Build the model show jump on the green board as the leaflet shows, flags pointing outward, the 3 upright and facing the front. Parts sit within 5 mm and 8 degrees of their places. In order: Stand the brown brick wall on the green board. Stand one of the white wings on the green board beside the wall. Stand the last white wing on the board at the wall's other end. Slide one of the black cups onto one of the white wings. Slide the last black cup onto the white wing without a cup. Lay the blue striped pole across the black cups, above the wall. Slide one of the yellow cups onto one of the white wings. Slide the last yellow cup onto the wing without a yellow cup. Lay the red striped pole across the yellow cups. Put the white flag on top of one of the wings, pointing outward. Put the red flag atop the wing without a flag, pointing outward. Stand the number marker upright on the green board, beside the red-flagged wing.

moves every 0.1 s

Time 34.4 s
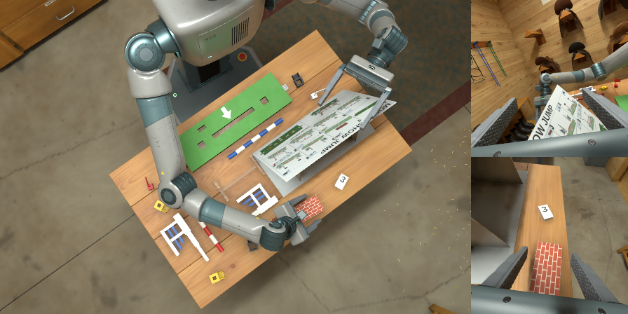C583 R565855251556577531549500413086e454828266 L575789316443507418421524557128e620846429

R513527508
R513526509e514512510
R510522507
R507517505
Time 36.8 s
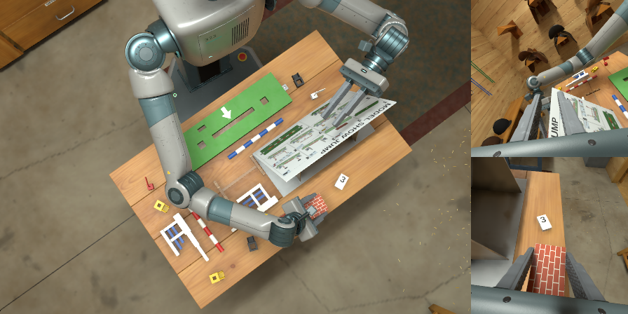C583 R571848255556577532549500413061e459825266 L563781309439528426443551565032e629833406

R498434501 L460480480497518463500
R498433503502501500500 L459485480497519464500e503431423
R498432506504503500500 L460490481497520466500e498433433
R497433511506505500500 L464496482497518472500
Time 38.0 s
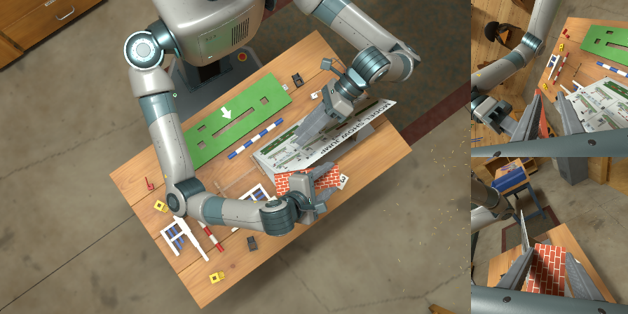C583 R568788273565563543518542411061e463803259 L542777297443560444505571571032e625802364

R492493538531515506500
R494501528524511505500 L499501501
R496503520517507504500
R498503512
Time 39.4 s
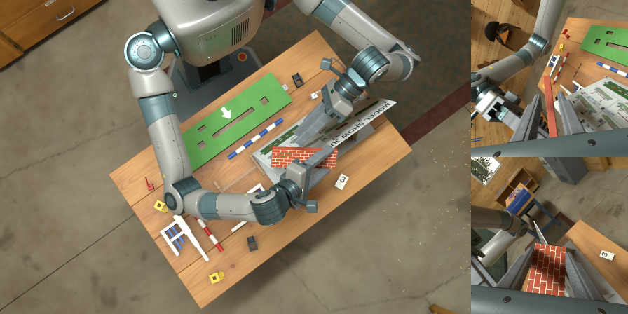C583 R566786285568551552501571429061e460812261 L542777297443560444505571570032e625803364

hold
L495504497
L491508492
L486513486
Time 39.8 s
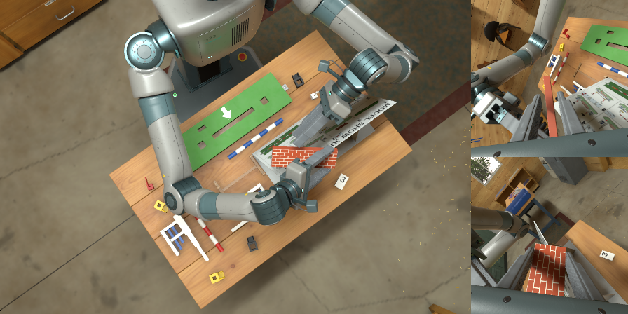C583 R566786285568551552501571429061e460812261 L541778295443560444505571571032e624803363

L483515483500500499500
L481518483
L481518484
L484516487
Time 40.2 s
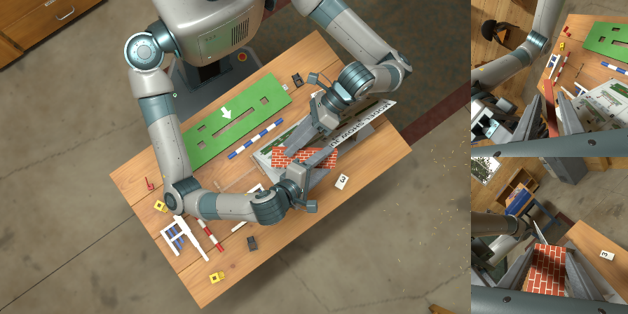C583 R566786285568551552501571429061e460812261 L535783290443561444506570571032e620806359

L489511491
L494506496
L497503499
hold
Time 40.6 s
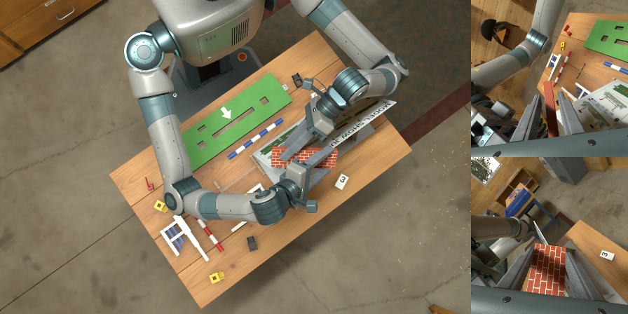C583 R566786285568551552501571429061e460812261 L533786287443561444506571571032e618808357

hold
hold
L500500501500500500468
hold
hold
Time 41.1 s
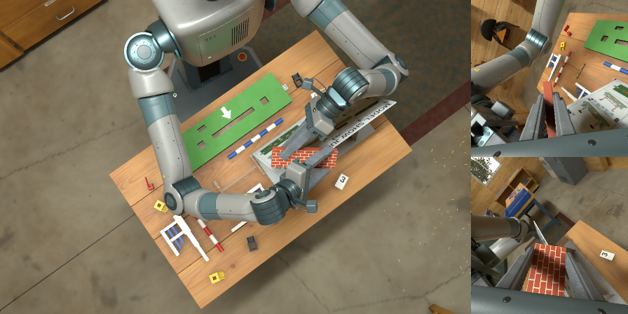C583 R566786285568551552501571429061e460812261 L533786287443560444506571571015e618808357

hold
hold
hold
R499501501500500500517
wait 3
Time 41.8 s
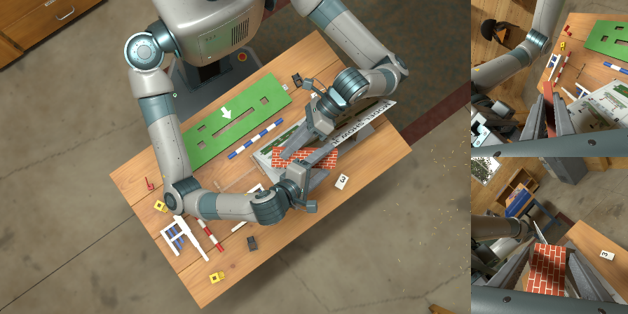C583 R566786285568551552501571430078e460812261 L533786287443561444506570571015e618808357

R498499500
R494496497
R486491492499500500500
R476485485498501500500
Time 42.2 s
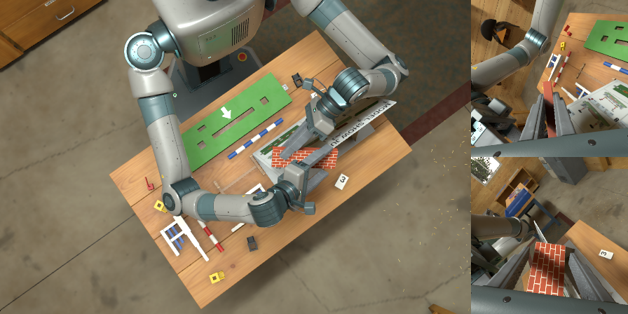C583 R564785284568551552500571429078e459811260 L533786287443561444506571571015e618808357

R464482480496502500500e478486491
R452483478492504501500e468485490
R443487479488505502500
R438492482484507503500
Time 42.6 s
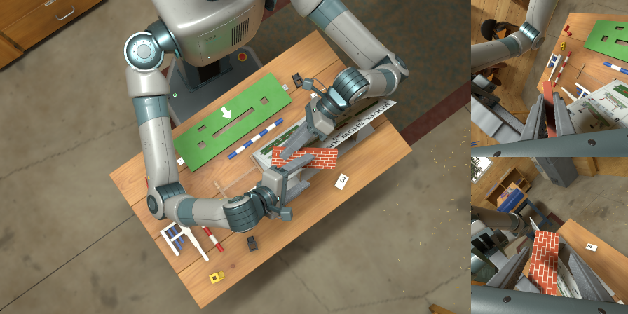C583 R548779275570557543496563423078e449807257 L533786287443561444506571571015e618808357

R436497484481508503500
R435502485480508504500
R435505485479508505500 L499498503501500500500
R435508485479508506500 L500494507504500501500
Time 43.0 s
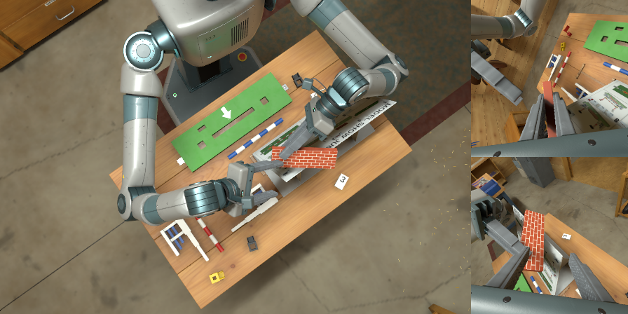C583 R526779270571567521485543411078e428802255 L532786288443561445506570571015e618808357

R435510485479508506500 L500485515510499502500
R435513486480508506500 L500474524518497504500
R437515486480508506500e442495513 L499464523527495505500
R439517487481507507500e445498515 L499460514535493505500
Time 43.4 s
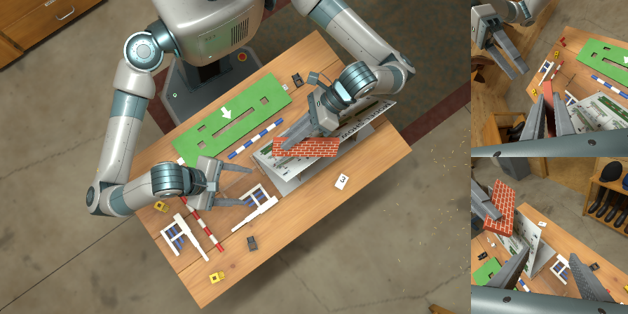C583 R507783265568573500476523406078e407799258 L533779293442567454501557582015e619798354

R446517488483506507500 L498464494539491504500e480431468
R454516490487505506500 L499475472538491502500e476432471
R465512492490504505500 L499486459532491501500e476437476
R476509495493503504500 L501495458523493500500e477451481
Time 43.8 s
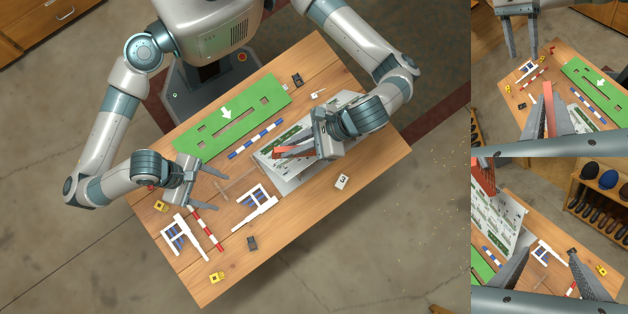C583 R490788261562576482468504405078e390798264 L532769287442580482491515598015e611776344

R487504498 L502499466515494499500
L502502477508496499500
R499500502499500500500 L501502486504497499500
hold
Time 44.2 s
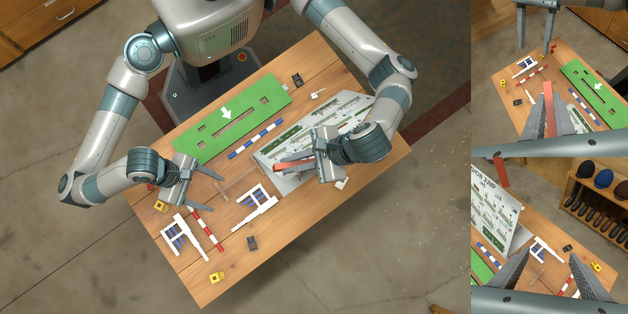C583 R487789260561577479467500406078e387798265 L532769277443582491485500599015e606767340

hold
hold
hold
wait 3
R501501502 L502500502
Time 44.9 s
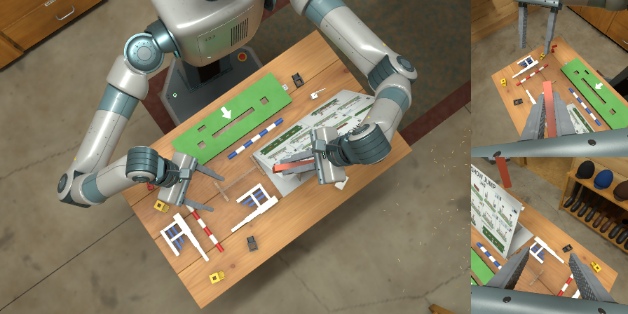C583 R486789260561576479467500406078e387798266 L532769276444582491485500599015e605767339

hold
hold
hold
hold
B498498502
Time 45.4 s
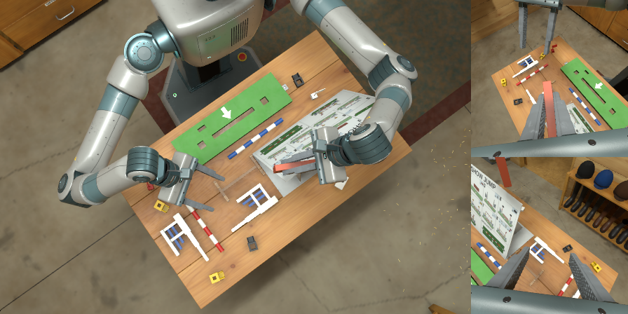C583 R487789260561576479467500406078e387798266 L532769276444582491485500599015e605767339

B494494506
R500500502 B487487513
B479479520
B472472526
